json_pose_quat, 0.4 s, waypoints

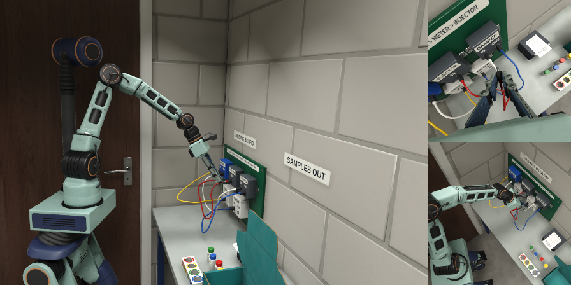R 528 231 276, 52 -2 -85, -5 -100 -1, 15. Base. Camera 588 -1190 700, -5 98 -19, 100 6 4
{"arm": {"position": [0.528, 0.231, 0.276], "rotation": [0.003, 0.962, -0.024, 0.273], "gripper": 0.015}, "base": [0.000, 0.000, 0.000]}

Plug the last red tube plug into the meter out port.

{"arm": {"position": [0.549, 0.270, 0.247], "rotation": [-0.037, 0.953, 0.115, 0.277], "gripper": 0.000}}
